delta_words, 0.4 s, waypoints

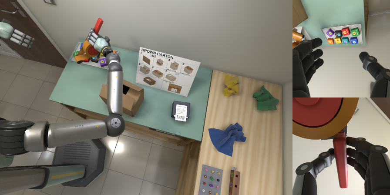R -304 799 688, -54 14 83, -64 -71 -30, 16, tips 0 -18 145, 23 15 146, 0 15 146, -23 15 147. L -698 798 649, 42 90 14, -77 27 57, 71, tips 0 45 145, 23 -44 147, 0 -44 147, -23 -44 147. Base. Camera 1224, 0 94 35, 100 0 0

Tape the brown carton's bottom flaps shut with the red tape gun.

R left 1 up 2 near 1 tipaway 0 close 15t500532482i500483493m500482493r500481492 L left 1 up 1 near 1 tipaway 0 open 1t500501500i500500500m500500500r500499500 B506507425
